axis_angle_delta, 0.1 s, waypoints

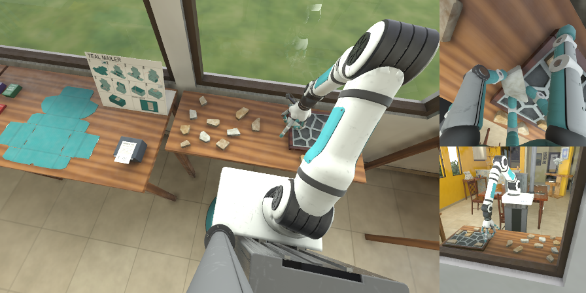R 551 -108 81, 0 1 -100, -20 -98 -1, 47, tips 0 -30 146, 103 -33 138, 20 25 147, -19 25 147, -109 -35 131. Base. Camera 0 197 894, 38 7 -92, 17 -98 0

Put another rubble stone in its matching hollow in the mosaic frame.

position: -0.7 -6.3 0.0; rotation: -0.04 0.00 -1.00 14.0; gripper: 3.2; thumb: 0.0 1.7 -0.8; index: 0.1 0.0 -0.1; middle: -1.2 -1.3 -0.7; ring: 1.1 -1.3 -0.7; little: -0.3 -0.1 -0.2
base: 0.0 0.0 0.1
